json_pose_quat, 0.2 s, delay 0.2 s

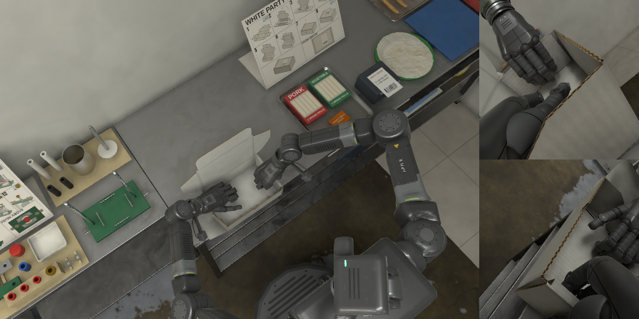R 463 -117 845, 11 -20 -97, -1 98 -20, 15, tips 14 37 127, 21 57 123, 6 77 127, -11 75 124, -26 80 109. L 502 69 813, 3 -26 -96, 5 96 -26, 0, tips 65 -95 80, 23 -81 105, 5 -85 111, -13 -78 106, -32 -69 91. Base. Camera 52 235 2261, 36 -20 -91, -58 -81 -5
{"right": {"position": [0.463, -0.117, 0.845], "rotation": [0.056, -0.009, 0.993, -0.099], "gripper": 0.015, "thumb": [0.014, 0.037, 0.127], "index": [0.021, 0.057, 0.123], "middle": [0.006, 0.077, 0.127], "ring": [-0.011, 0.075, 0.124], "little": [-0.026, 0.080, 0.109]}, "left": {"position": [0.502, 0.069, 0.813], "rotation": [0.018, 0.024, 0.991, -0.131], "gripper": 0.000, "thumb": [0.065, -0.095, 0.080], "index": [0.023, -0.081, 0.105], "middle": [0.005, -0.085, 0.111], "ring": [-0.013, -0.078, 0.106], "little": [-0.032, -0.069, 0.091]}, "base": [0.000, 0.000, 0.000]}

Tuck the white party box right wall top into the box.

{"right": {"position": [0.463, -0.119, 0.840], "rotation": [0.054, -0.013, 0.993, -0.107], "gripper": 0.027, "thumb": [0.007, 0.027, 0.125], "index": [0.020, 0.045, 0.118], "middle": [0.006, 0.096, 0.128], "ring": [-0.012, 0.100, 0.123], "little": [-0.028, 0.100, 0.104]}, "left": {"position": [0.498, 0.074, 0.795], "rotation": [-0.002, 0.023, 0.992, -0.127], "thumb": [0.065, -0.096, 0.079], "index": [0.023, -0.080, 0.105], "middle": [0.005, -0.082, 0.115]}}
